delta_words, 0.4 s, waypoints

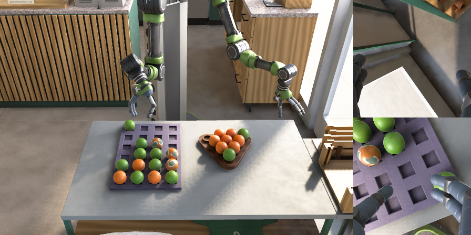R -168 912 1286, -9 89 -45, -94 7 32, 54, tips 0 -37 145, 12 35 147, -12 35 147. L 599 1077 1506, 35 82 -44, -51 57 65, 126, tips 0 75 145, 12 -74 147, -12 -74 147. Camera 1781, -1 59 81, 100 1 0

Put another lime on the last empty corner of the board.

R left 60 down 10 away 23 tipnear 1 ccw 2 tipleft 5 open 1t500500500i500500500m500500500 L right 0
